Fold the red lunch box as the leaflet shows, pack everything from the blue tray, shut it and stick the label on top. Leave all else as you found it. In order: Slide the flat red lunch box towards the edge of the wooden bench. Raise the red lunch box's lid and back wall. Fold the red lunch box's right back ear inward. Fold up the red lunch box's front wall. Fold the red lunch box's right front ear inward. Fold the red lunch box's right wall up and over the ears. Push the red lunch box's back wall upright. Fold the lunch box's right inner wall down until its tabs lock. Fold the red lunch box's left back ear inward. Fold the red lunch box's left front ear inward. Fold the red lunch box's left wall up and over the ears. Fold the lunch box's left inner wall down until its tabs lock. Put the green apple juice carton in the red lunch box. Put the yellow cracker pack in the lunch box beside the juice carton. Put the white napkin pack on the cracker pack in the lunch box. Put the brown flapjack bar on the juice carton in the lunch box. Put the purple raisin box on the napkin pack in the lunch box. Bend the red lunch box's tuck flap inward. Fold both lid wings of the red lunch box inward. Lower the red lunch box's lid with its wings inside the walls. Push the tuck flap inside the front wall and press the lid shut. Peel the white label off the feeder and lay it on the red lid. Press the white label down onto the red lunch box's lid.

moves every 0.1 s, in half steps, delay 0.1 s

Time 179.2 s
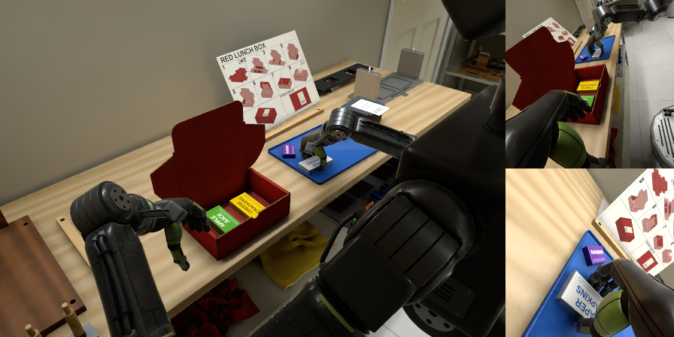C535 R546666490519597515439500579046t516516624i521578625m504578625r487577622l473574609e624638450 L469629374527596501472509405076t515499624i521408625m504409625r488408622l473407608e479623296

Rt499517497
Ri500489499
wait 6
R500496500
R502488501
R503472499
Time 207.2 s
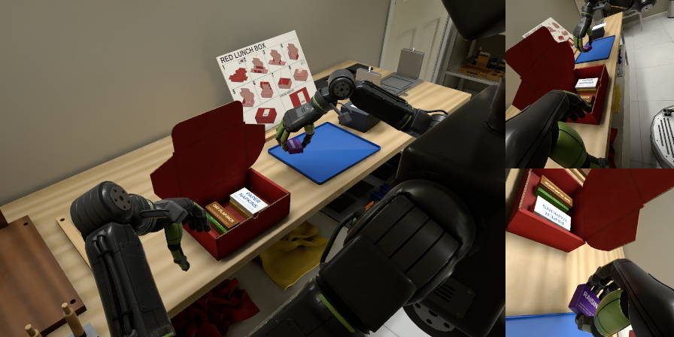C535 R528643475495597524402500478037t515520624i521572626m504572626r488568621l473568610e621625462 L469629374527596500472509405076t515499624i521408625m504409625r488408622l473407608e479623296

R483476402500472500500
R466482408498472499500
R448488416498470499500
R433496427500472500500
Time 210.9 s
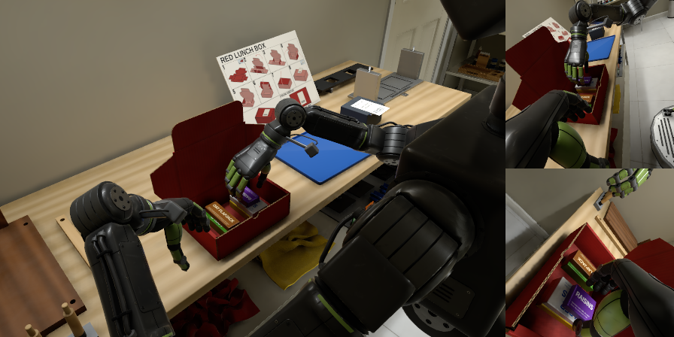C535 R495651438484597518424500435054t515512625i521582626m504581625r488582622l473583609e590627452 L469629373527596501472509405076t515499624i521408625m504409625r488408622l473407608e479623296

R523418499495510502500
R535420508492520502500i500495500m500495500r500495500
R544442515487530502500t500500499i500499500m500499500r500497500
R546456521485534503500t500505499i500496499m500498499e532510508
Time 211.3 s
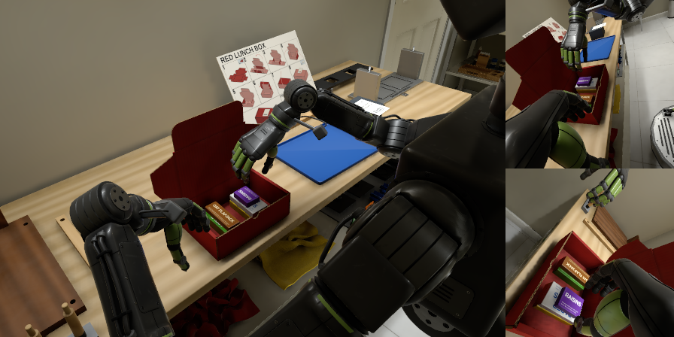C535 R500637439485598515417496444045t515517625i521576626m504576626r488577622l473578609e591624455 L469629373527596501472509405076t515499624i521408625m504409625r488408622l473407608e479623296

R545460522485532503500t500503500i500498500
R545462522483532502500t500505500i500496500m500498500
R544460520485534503500t500499500i501500500m500501500
R544460520485534503500t500499500m500500501
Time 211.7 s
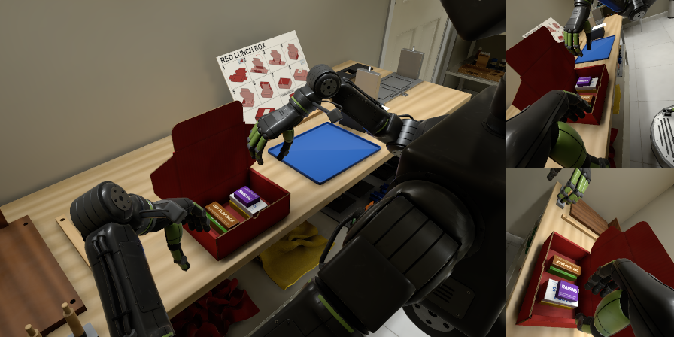C535 R510628444485599507406488468038t515521624i521573626m504574625r488575622l473578609e599626458 L469629374527596501472509405076t515499624i521408625m504409625r488408622l473407608e479623296

R546460521485532503500i500501500
R546462521485532503500m500499500
R545462522485532503500
R545462522485532503500
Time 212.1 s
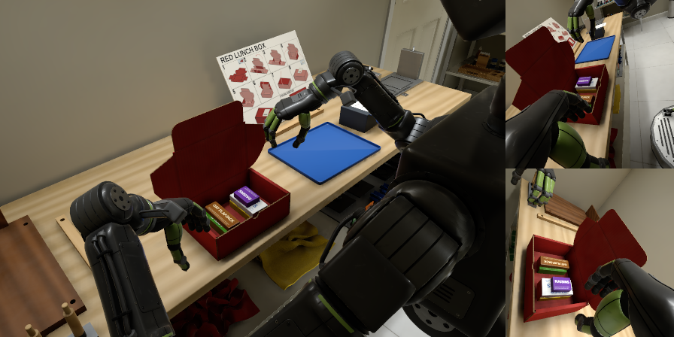C535 R520619449483599499401483497040t515519624i521574625m504574625r488575622l473578609e607626460 L469629373527596501472509405076t515499624i521408625m504409625r488408622l473407608e479623296

R546462521485532503500
R546460521485532503500
R542462519486530501500
R528476511491520500500
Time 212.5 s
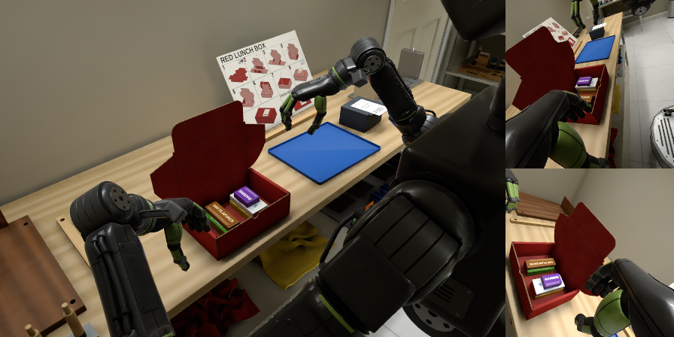C535 R528612452480598492404482520040t515519624i521574625m504574625r488575622l473578609e611625461 L469629373527596501472509405076t515499624i521408625m504409625r488408622l473407608e479623296

R510492503
R502498501500500500500
hold
B500501500
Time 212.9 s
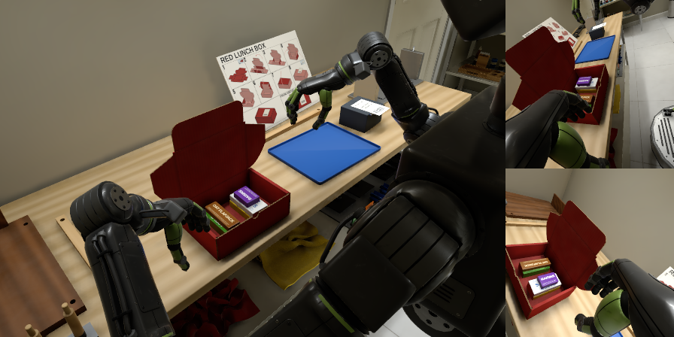C535 R530610453480598491405483526040t515519624i521574625m504574625r488575622l473578609e612624462 L469629374527596501472509405076t515499624i521408625m504409625r488408622l473407608e479623296

B502509500
B504522499
B506535499
R490498490 B507542499
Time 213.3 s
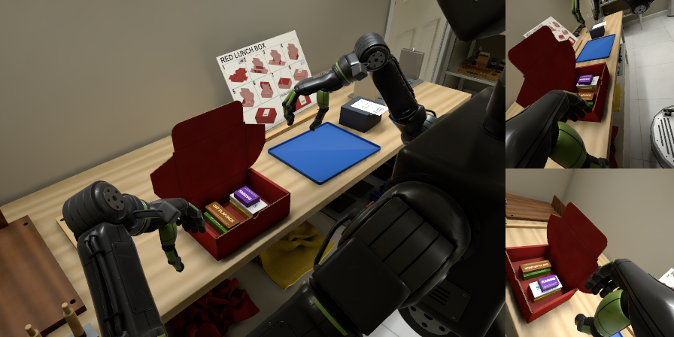C535 R524610450479597491405482527040t515519624i521574625m504574625r488575622l473578609e604624457 L463628370527596500471508405076t515499624i521408625m504409625r488408622l473407608e471623292

B507542499
B506534499
B504519500
hold
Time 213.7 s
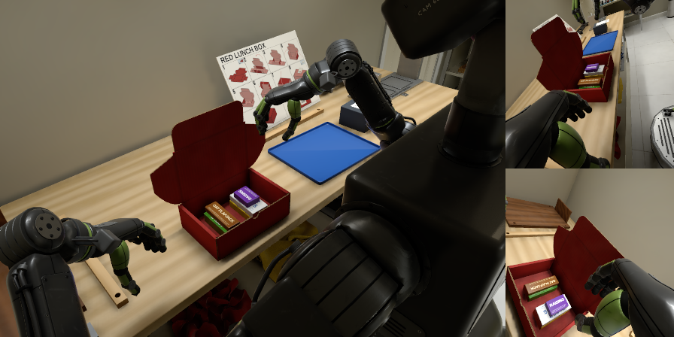C535 R509610440480598491405483526040t515519624i521574625m504574625r488575622l473578609e594624450 L449629361528596501471509405076t515499624i521408625m504409625r488408622l473407608e460623285

hold
hold
hold
hold
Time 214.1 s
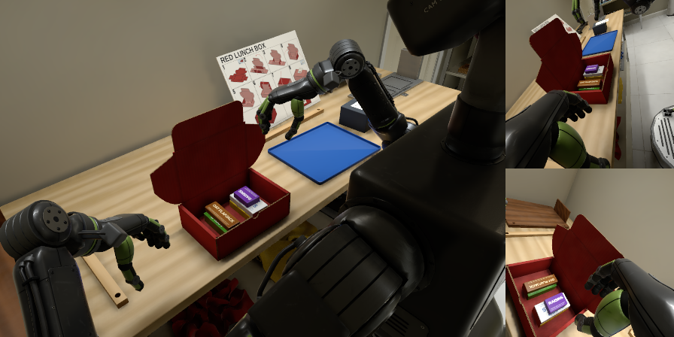C535 R512610442480597491405483527040t515519624i521574625m504574625r488575622l473578609e593624450 L451628362527596500471508405076t515499624i521408625m504409625r488408622l473407608e459623284

hold
hold
hold
hold
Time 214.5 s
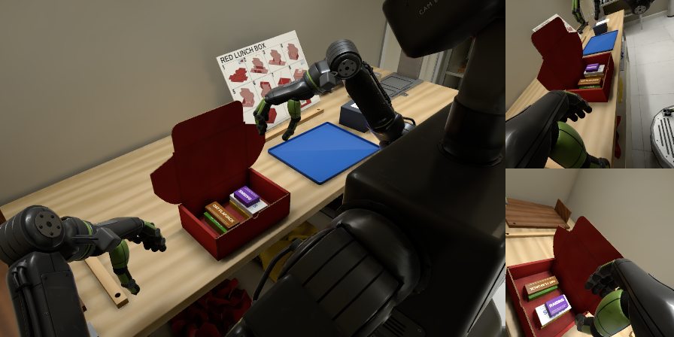C535 R510610441480598491405483526040t515519624i521574625m504574625r488575622l473578609e592624450 L450629362528596500471509405076t515499624i521408625m504409625r488408622l473407608e459623284

hold
E508500
E527500
E547500
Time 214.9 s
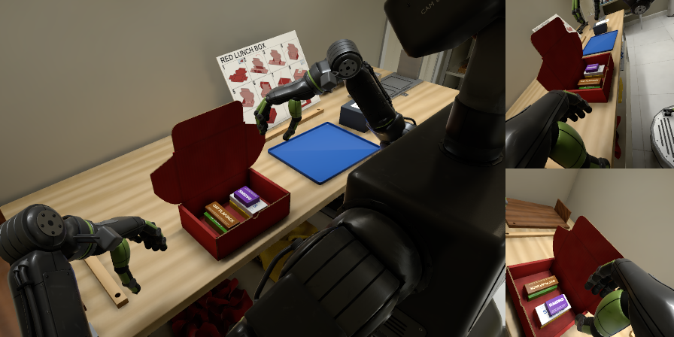C535 R511610441480598491405483526040t515519624i521574625m504574625r488575622l473578609e592624450 L450629362527596500471509405076t515499624i521408625m504409625r488408622l473407608e459623284

E553500
E540500
hold
hold
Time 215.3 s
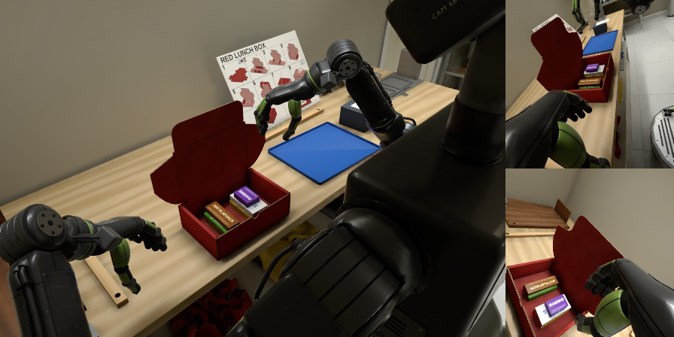C535 R511610441480598491405483526040t515519624i521574625m504574625r488575622l473578609e592624450 L450629362527596500471509405076t515499624i521408625m504409625r488408622l473407608e459623284

hold
hold
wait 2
R487484496502510504500t500504500i500495500m500495500r500495500l499494500 L496492513501486490500t500494500i500508500m500506500r500505500l500504501
R471472496505520507500 L492486527503474481500t500488500i500514500m500512500r500511500l500510502
